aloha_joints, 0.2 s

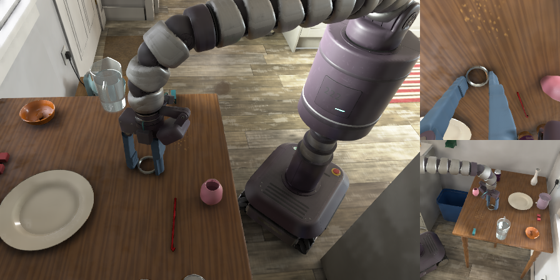R joints 14 31 8 1 7 28 -55, 693 -274 13, 5 10 -99, -42 90 7, 62. Torso joints 185. Camera 1015 120 702, -55 -38 -75, -63 78 6
[0.251, 0.535, 0.134, 0.025, 0.119, 0.482, -0.968, 0.54, 0.185]

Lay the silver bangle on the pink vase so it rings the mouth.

[0.232, 0.528, 0.150, 0.022, 0.118, 0.493, -0.974, 0.52, 0.185]
